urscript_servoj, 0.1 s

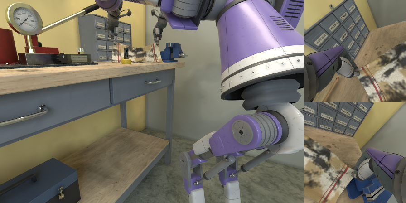R joints 133 -3 -90 70 -113 80 -109, 597 139 1021, 0 0 -100, 100 6 0, 0, tips 15 38 123, 17 55 124, 6 45 63, -10 43 56. L joints -26 110 61 91 79 -55 30, 600 415 1021, 8 4 -100, -99 -10 -9, 0, tips 15 -37 125, 16 -52 126, 6 -45 63, -10 -43 55. Torso joints 367. Camera -492 464 939, 93 -25 -27, -26 -97 1
servoj([2.3168, -0.0469, -1.5725, 1.2175, -1.9801, 1.4043, -1.9006]) # right
rq_move(255) # right
set_thumb([0.015, 0.038, 0.123]) # right
set_index([0.017, 0.055, 0.124]) # right
set_middle([0.006, 0.045, 0.063]) # right
set_ring([-0.010, 0.043, 0.056]) # right
servoj([-0.4620, 1.9281, 1.0733, 1.5850, 1.3862, -0.9656, 0.5243]) # left
rq_move(255) # left
set_thumb([0.015, -0.037, 0.125]) # left
set_index([0.016, -0.052, 0.126]) # left
set_middle([0.006, -0.045, 0.063]) # left
set_ring([-0.010, -0.043, 0.055]) # left
set_torso([0.367])

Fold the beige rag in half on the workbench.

servoj([2.3726, -0.0304, -1.5533, 1.2467, -1.9460, 1.5040, -1.8279]) # right
set_thumb([0.018, 0.066, 0.110]) # right
set_index([0.022, 0.029, 0.111]) # right
servoj([-0.4581, 2.0173, 1.0900, 1.5045, 1.4353, -0.9196, 0.4418]) # left
set_thumb([0.019, -0.072, 0.109]) # left
set_index([0.023, -0.021, 0.108]) # left
set_ring([-0.010, -0.043, 0.056]) # left
